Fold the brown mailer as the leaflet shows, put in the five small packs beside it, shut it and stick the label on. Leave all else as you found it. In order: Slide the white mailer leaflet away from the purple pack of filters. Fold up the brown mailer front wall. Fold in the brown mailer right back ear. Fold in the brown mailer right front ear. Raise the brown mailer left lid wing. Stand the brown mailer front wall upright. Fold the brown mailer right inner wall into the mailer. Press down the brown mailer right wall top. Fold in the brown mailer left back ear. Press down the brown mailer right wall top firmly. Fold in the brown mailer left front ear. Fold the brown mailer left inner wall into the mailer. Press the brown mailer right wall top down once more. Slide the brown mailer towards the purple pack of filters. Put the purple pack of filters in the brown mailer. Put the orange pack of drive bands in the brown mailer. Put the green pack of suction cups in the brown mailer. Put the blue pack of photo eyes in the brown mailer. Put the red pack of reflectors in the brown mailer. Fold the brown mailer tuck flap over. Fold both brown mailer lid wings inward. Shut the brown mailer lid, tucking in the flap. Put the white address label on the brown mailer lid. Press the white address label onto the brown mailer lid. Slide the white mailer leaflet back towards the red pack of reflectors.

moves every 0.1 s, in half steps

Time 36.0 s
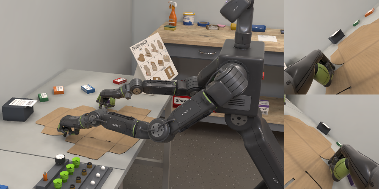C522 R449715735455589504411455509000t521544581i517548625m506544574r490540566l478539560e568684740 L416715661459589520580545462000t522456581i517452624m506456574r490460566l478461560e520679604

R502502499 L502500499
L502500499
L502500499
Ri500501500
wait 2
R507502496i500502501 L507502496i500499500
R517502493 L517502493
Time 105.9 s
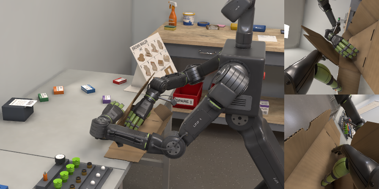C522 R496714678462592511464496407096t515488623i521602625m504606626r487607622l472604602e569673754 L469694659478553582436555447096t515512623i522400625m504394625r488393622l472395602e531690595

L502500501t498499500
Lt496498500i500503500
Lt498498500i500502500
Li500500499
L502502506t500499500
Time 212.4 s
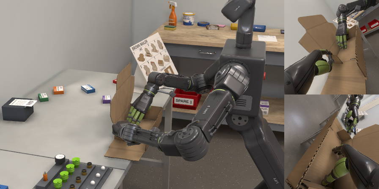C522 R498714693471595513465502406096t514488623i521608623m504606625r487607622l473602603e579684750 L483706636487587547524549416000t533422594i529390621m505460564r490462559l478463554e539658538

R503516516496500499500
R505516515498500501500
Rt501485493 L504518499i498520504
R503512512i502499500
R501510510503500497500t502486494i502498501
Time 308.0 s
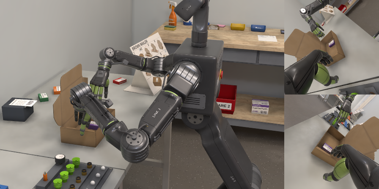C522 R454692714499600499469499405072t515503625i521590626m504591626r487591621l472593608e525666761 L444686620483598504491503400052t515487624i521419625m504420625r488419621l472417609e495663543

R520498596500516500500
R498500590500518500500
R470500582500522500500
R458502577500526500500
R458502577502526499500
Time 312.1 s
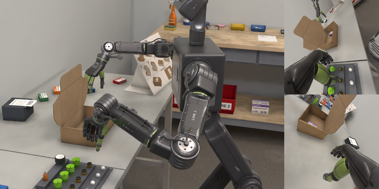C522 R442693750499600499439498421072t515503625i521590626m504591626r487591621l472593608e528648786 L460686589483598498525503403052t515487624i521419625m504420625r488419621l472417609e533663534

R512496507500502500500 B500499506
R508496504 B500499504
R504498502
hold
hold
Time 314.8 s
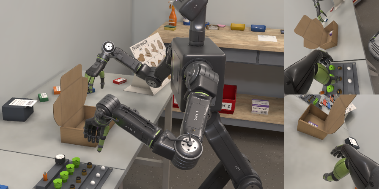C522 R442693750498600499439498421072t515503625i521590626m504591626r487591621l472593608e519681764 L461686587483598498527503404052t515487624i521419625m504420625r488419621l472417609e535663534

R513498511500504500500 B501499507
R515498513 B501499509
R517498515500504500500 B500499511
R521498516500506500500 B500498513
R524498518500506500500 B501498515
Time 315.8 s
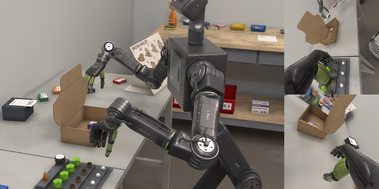C522 R442693750498600499439498421072t515503625i521590626m504591626r487591621l472593608e518683764 L468686578483598496538503407052t515487624i521419625m504420625r488419621l472417609e548663534

R536498529500508498500 B501497522
R535498531500508500500 B501497523
R535498530500508500500 B501497523
R536498531500510500500 B502497524
R535498532500510500500 B502498524
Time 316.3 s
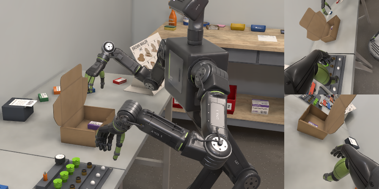C522 R442693750498600498439498421072t515503625i521590626m504591626r487591621l472593608e516685763 L475686572483598494546503411052t515487624i521419625m504420625r488419621l472417609e557663535

R537498533500510500500 B501498524
R537498531502510501500 B501497524
R538498533503510499500 B501497524
R536498533501508498500 B501497523
R534498531500508500500 B501497523
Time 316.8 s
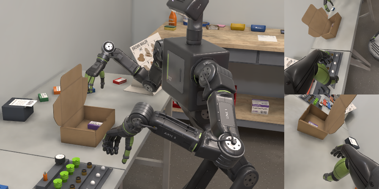C522 R442693750498600499439498421072t515503625i521590626m504591626r487591621l472593608e515686761 L482686566484598493553503415052t515487624i521419625m504420625r488419621l472417609e568663536

R534498530500508500500 B501497523
R533498530500508500500 B501497522
R532498528500508500500 B501498520
R530498526501508498500 B501498520
R527498523501508498500 B501498519
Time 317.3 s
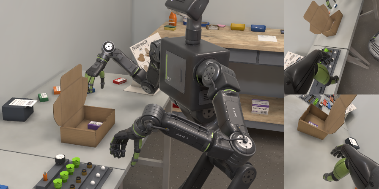C522 R442693750499600499439498421072t515503625i521590626m504591626r487591621l472593608e513688759 L489686561485598492560503420052t515487624i521419625m504420625r488419621l472417609e577663538

R525498523500506500500 B501498517
R524500520500506500500 B501498515
R521498517500506500500 B501498514
R519498516 B501498513
R517498516500504500500 B501499511
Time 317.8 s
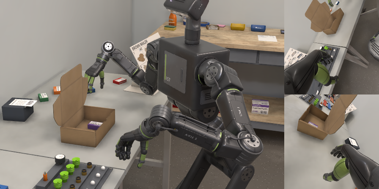C522 R442693750498600499440498420072t515503625i521590626m504591626r487591621l472593608e512688757 L494686559485598491564503423052t515487624i521419625m504420625r488419621l472417609e583663541

R514500512 B500499508
R510498508501502498500 B500499506
R508498507501502498500 B500499505
R504498505500502500500 B500500504
hold
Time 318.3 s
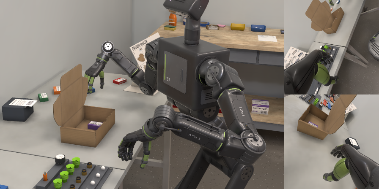C522 R442693750499600499440498420072t515503625i521590626m504591626r487591621l472593608e511689756 L496686558485598491566503425052t515487624i521419625m504420625r488419621l472417609e586663542

hold
hold
hold
E491499
E468497
E436494
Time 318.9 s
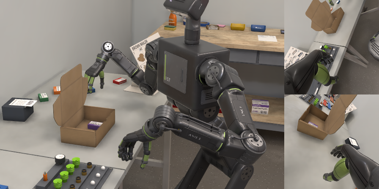C522 R442693750499600499440498420072t515503625i521590626m504591626r487591621l472593608e511689756 L496686558485598491566503425052t515487624i521419625m504420625r488419621l472417609e586663542

E403491
E377488
E362487
E361486
E372488
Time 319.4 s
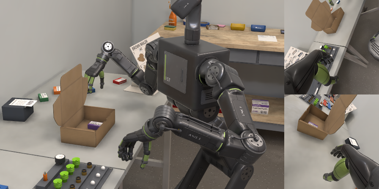C522 R442693750499600499440498420072t515503625i521590626m504591626r487591621l472593608e511689756 L496686558485598491566503425052t515487624i521419625m504420625r488419621l472417609e586663542

E397490
E431493
hold
hold
hold
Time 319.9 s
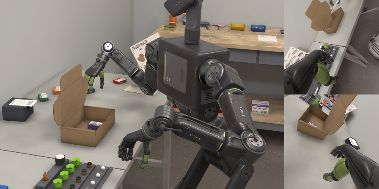C522 R442693750499600499440498420072t515503625i521590626m504591626r487591621l472593608e511689756 L496686558485598491566503425052t515487624i521419625m504420625r488419621l472417609e586663542

hold
hold
hold
R496500505500502500500t500497500i500503500m500502500r500502500l500502499
R470504527505512504500t500491500i500509500m500509500r500509500l500507497e506478526
R438508553510522508500e508456549
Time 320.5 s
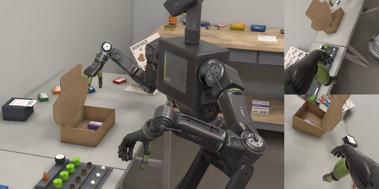C522 R437694754497600501435499424084t515497625i521597626m504596626r487597622l473596607e511687759 L496686558485598491566503425052t515487624i521419625m504420625r488419621l472417609e586663542

R425510565512526509500e490460538
R422512569512528509500
R423512566512528509500
R422510565513528511500
R422510565513528511500
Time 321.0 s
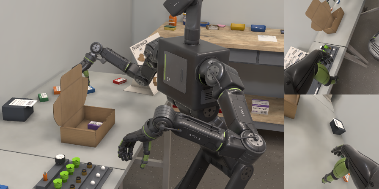C522 R415697772491599514418501443090t515494625i521599626m504599626r487600621l472600605e504679765 L496686558485598491566503425052t515487624i521419625m504420625r488419621l472417609e586663542

R423510566513528511500
R423510566513528511500
R422510565513528511500
R422510565513528511500
R422510565513528511500
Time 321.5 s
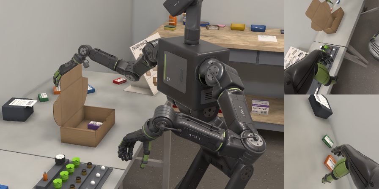C522 R396701789489596526407499464090t515494625i521599626m504599626r487600621l472600605e491673765 L496686558485598490566503425052t515487624i521419625m504420625r488419621l472417609e586663542

R422510565513528511500
R426508560513526511500
R457502537509516507500
R487498513505508504500
hold
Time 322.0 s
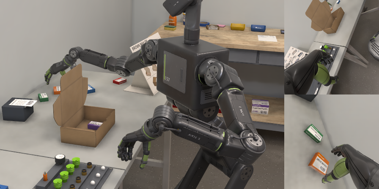C522 R381703801489593536402496481090t515494625i521599626m504599626r487600621l472600605e479666763 L495686558485598491566503425052t515487624i521419625m504420625r488419621l472417609e586663542

R504496500501500502500
hold
hold
hold
hold
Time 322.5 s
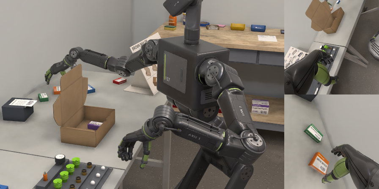C522 R381703801489593536402496481090t515494625i521599626m504599626r487600621l472600605e479666763 L496686558485598490566503425052t515487624i521419625m504420625r488419621l472417609e586663542

R501496497
R502496496
hold
hold
hold
R504510500500496500500t500504500i500496500m500496500r500494500l500496502
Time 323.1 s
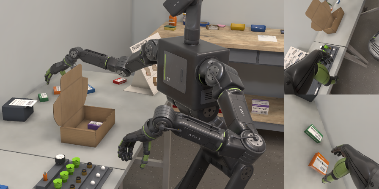C522 R381703801489593536402496481090t515494625i521599626m504599626r487600621l472600605e479666763 L496686558485598491566503425052t515487624i521419625m504420625r488419621l472417609e586663542

R509528499500492500500
R507548500i500496500m500496500r500495500l500496502
R504556500t500503500i500496500m500496500r500495500l500496502
R503536498t500503500m500496500r500494500l500496502
Rt500503500i500496500m500496500l500496502
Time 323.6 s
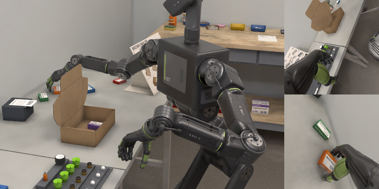C522 R382714801488593536403496477079t514499625i521592626m504593626r487591621l472593608e479669761 L496686558485598490566503425052t515487624i521419625m504420625r488419621l472417609e586663542

R502498499t501503500i500497500m500496500r500495500l500496501
Rt501503500i500497500m500495500r500495500l500495501
Rt501504500i500496500m500495500r500495500l500494500
Rt501504500m500495500r500495500l500495500
Rt501504500i500496500m500495500r500495500l500496500
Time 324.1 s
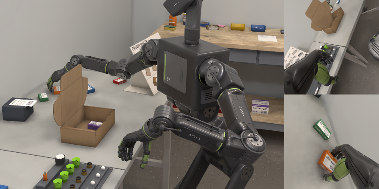C522 R382714801488593536403496477069t514502624i521587626m504586626r487583621l472584609e479669761 L496686558485598490566503425052t515487624i521419625m504420625r488419621l472417609e586663542

Rt501504500i500496500m500495500r500495500l500495500
Rt501505500i500496500m500495500r500495500l500495500
Rt501505500i500496500m500494500r500495500l500495500
Rt501505500i500496500m500494500r500495500l500495500
Rt501506500i500496500m500494500r500495500l500495500
